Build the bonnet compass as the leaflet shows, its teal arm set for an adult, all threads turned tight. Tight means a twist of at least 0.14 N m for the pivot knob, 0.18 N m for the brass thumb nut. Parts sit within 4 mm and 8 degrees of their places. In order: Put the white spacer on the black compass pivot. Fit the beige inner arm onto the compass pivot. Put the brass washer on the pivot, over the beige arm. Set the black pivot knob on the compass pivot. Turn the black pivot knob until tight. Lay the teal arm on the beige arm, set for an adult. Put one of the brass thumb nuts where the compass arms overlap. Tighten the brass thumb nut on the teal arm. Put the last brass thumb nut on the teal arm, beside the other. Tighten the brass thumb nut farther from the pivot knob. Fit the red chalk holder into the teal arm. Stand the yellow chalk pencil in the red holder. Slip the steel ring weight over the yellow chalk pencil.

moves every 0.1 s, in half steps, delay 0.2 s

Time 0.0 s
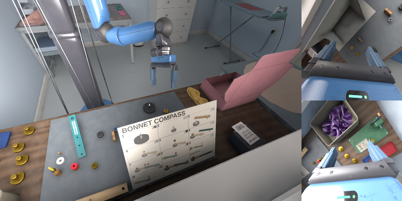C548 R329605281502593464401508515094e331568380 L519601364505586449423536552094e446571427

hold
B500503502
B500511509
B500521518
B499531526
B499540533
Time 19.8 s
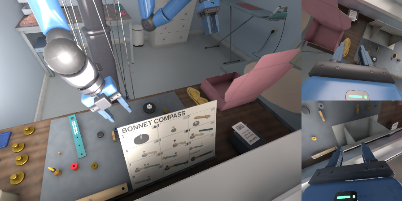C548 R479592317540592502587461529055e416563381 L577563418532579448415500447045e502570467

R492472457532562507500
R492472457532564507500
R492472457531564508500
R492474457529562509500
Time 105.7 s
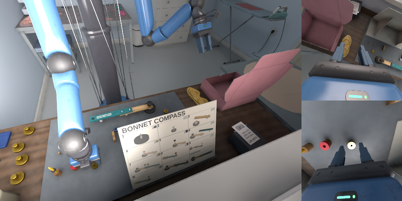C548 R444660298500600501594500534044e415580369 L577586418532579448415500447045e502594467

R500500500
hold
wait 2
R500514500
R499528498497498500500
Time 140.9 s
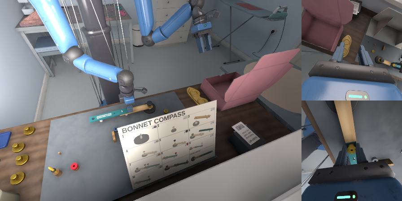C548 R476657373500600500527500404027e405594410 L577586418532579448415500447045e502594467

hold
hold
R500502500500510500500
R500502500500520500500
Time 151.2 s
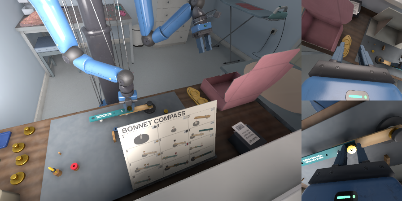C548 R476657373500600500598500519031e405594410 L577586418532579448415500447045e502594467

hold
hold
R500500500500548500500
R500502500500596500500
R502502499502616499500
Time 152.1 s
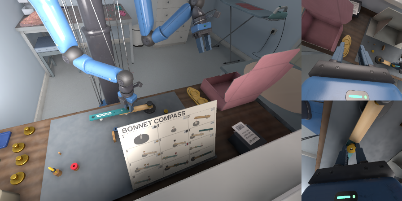C548 R475657373500600501578501437026e405594410 L577586418532579448415500447045e502594467

R506500498499570498500
R505500496499570498500
R503500497499568498500
R500498500500550500500
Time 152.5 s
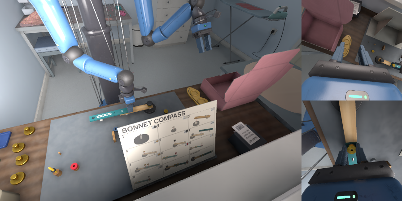C548 R476657374500600500534500406026e405594410 L577586418532579448415500447045e502594467

R499498498500530500500
R500500497499516498500
hold
hold
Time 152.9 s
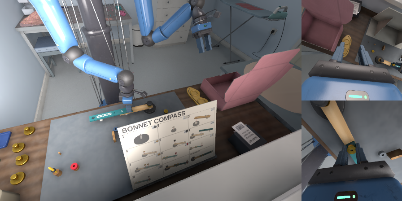C548 R476657374500600500503500400026e405594410 L577586418532579448415500447045e502594467

R500498497500502500510
R500498497500502500506
hold
hold
hold
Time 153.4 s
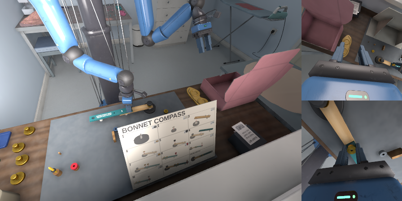C548 R476657373500600501502501400026e405594410 L577586418532579448415500447045e502594467

R500498500
hold
hold
hold
hold
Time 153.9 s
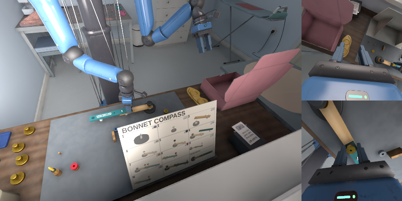C548 R476657373500600500501500400032e405594410 L577586418532579448415500447045e502594467

R500486500 L492508494
R499474498 L484522485
R493470492 L471540472504504499500
R486472483500496500500 L460556463510508499500
R474478464498482501500 L454566458516512500500
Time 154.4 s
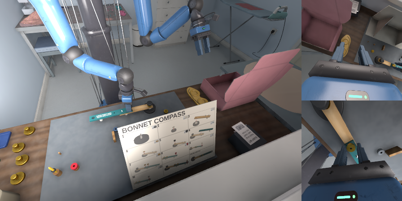C548 R476653373500600500501500400032e405594410 L575590416532579448415500447045e499594468

R463486447495468504500 L451570455523518499500
R460494444495452507500 L451572455527522501500
R463498447495440507500 L452570457527524503500
R468500454495432510500 L452570459527524503500
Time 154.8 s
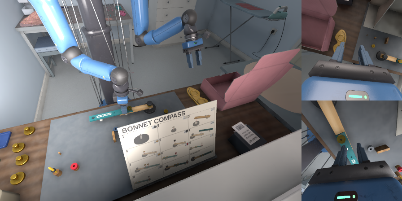C548 R470649364499600498519498402032e404595409 L564605406527586457410507458045e491595469

R472502458495428510513 L452570459527524503500
R473500460496428511500 L451568458525526505500
R471500459498430513500 L449566459524526506500
R472500461498430513500 L451568461522526507500
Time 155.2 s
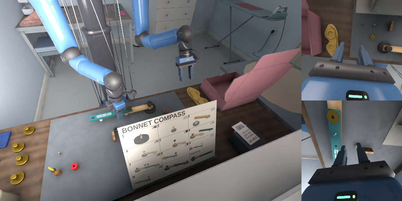C548 R463649354495600493566498425032e404594408 L554621397518594472403512478045e491595468

R473500460499428514500 L452568459522526507500
R473500460500428516500 L451568458523526509500
R472500461500428516500 L451568458522526510500
R472502461500430516500 L456570461516522510500
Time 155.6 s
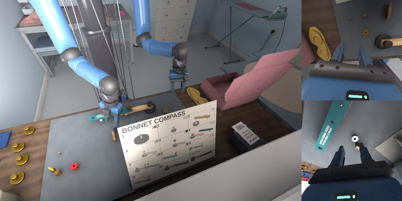C548 R457649345490599488595506469045e404594407 L543636388509599487400509499045e494594462

R472502461502430517500 L460570466512518508500
R472500461503430519500 L468564472510512505500
R472498461504430520500 L479554481505506503500
R472498461504430520500 L489538491
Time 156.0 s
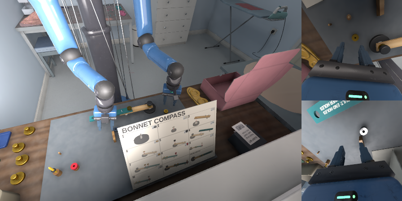C548 R450650335485597482594520529045e405594405 L533654379501600500401501517045e497592451

R472500461505432522500 L496524498
R472500461507432523500 L499510498
R472498461507432523500
R472498461507432523500
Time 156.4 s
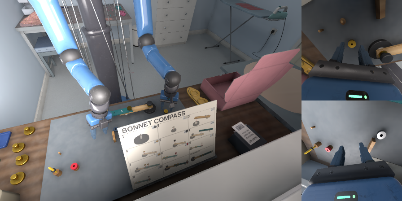C548 R444650327481595477567530568045e405594403 L531660378500600501402500517045e498592449

R473500460508432525500
R473500460509432526500
R472500461509434526500
R472500461509434529500
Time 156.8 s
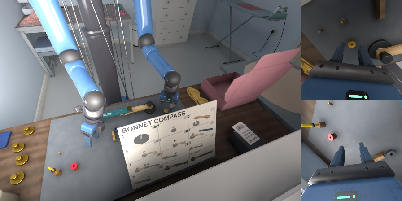C548 R438650318477593472519532593045e406593400 L531660377500600500402500517045e498592449

R473498460512434529500
R471498459512436529500
R469500458512438529500
R467502452512442529500
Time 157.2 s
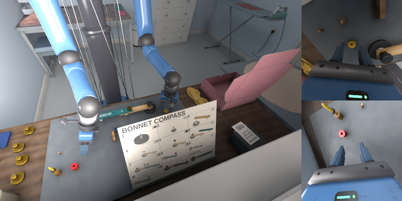C548 R431650308472590466459521589045e407592396 L531660377500600500402500517045e498592449

R464504449512448526500
R464512452508462519500
R469516455505478512500
R481518472502490506500
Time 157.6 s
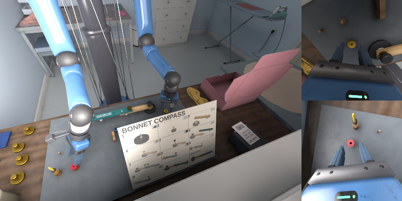C548 R424651298469587463428504570045e407591392 L531660377500600500402500517045e498592449

R491516487
R497510497
R500502500
hold
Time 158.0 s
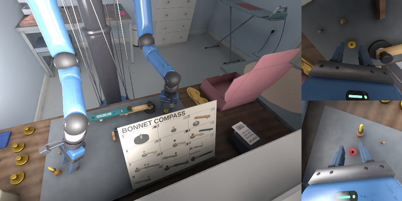C548 R421655293468587462423500564045e408590387 L531660377500600500402500517045e498592449

hold
L500508500
L500516500
L500522500
L500526500497502500500
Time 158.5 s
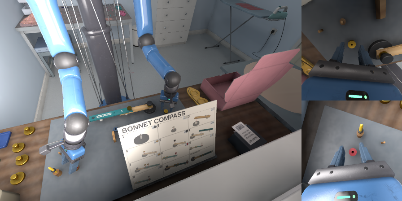C548 R421655293468587462424500564045e408590387 L531661377500600500402500517045e498592449

L500522500
L500514500500500500500
L499506498
hold
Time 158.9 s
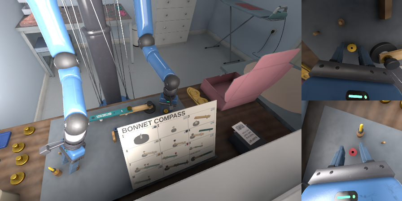C548 R421655293468587462424500564045e408590387 L531666377500600499402500518045e498591449

hold
L501500502500500500476
hold
hold
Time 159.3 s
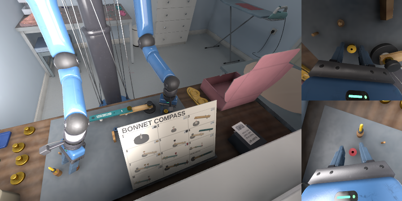C548 R421655293468587462424500564045e408590387 L531667377500600500402500518045e498591448

hold
hold
hold
hold
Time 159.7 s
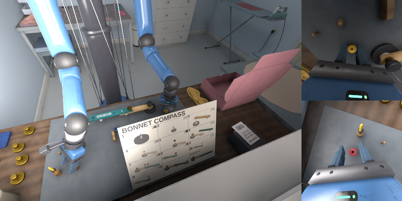C548 R421655293468587462424500564045e408590387 L531667377500600500402500518027e498591448

hold
L497486500
L493474495500500500490
L476466481500502500500
L454462465500504500500
